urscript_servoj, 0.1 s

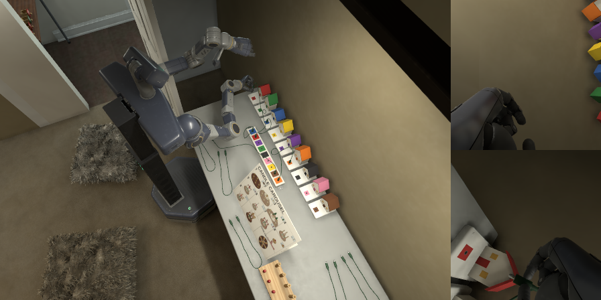R joints -1 49 -63 58 -13 -54 -5, 681 -14 144, 62 -58 -53, 63 77 -12, 1, tips 18 34 106, 19 56 108, 6 45 63, -10 42 56, -22 42 51. L joints -12 92 -34 75 27 -105 -23, 558 -52 552, 56 32 -76, -50 87 0, 12, tips 18 -28 106, 18 -65 107, 7 -44 75, -10 -41 66, -21 -39 59. Torso joints 617. Base. Camera -173 -831 1607, 26 36 -89, 77 -64 -3
servoj([-0.0153, 0.8628, -1.0939, 1.0140, -0.2253, -0.9459, -0.0802]) # right
rq_move(252) # right
set_thumb([0.018, 0.034, 0.106]) # right
set_index([0.019, 0.056, 0.108]) # right
set_middle([0.006, 0.045, 0.063]) # right
set_ring([-0.010, 0.042, 0.056]) # right
set_little([-0.022, 0.042, 0.051]) # right
servoj([-0.2153, 1.6001, -0.5906, 1.3083, 0.4639, -1.8272, -0.4086]) # left
rq_move(224) # left
set_thumb([0.018, -0.028, 0.106]) # left
set_index([0.018, -0.065, 0.107]) # left
set_middle([0.007, -0.044, 0.075]) # left
set_ring([-0.010, -0.041, 0.066]) # left
set_little([-0.021, -0.039, 0.059]) # left
set_torso([0.617])
set_base([0.000, 0.000, 0.0000])

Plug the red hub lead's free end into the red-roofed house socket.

servoj([-0.0609, 0.8796, -1.0808, 0.8635, -0.2420, -0.8277, -0.0271]) # right
rq_move(255) # right
set_thumb([0.018, 0.041, 0.102]) # right
set_index([0.020, 0.048, 0.104]) # right
set_ring([-0.011, 0.043, 0.056]) # right
set_little([-0.021, 0.041, 0.052]) # right
servoj([-0.2156, 1.6003, -0.5905, 1.3105, 0.4640, -1.8290, -0.4075]) # left
rq_move(223) # left
set_thumb([0.018, -0.027, 0.106]) # left
set_middle([0.007, -0.044, 0.074]) # left
set_ring([-0.011, -0.040, 0.066]) # left
set_little([-0.022, -0.039, 0.060]) # left
set_base([0.000, 0.000, 0.0002])
